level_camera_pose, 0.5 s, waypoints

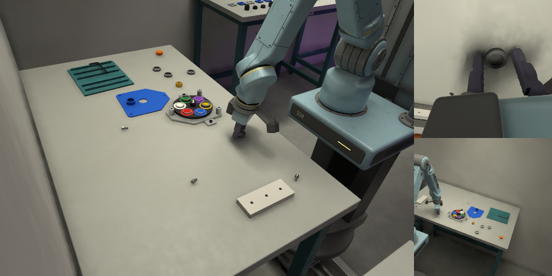R 114 526 688, -12 99 7, 48 0 88, 38. Base. Camera 543, 4 62 78, 100 -6 0
R529631422488599507548500588038 B500500500

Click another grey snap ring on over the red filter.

R529632422488599507548500588021
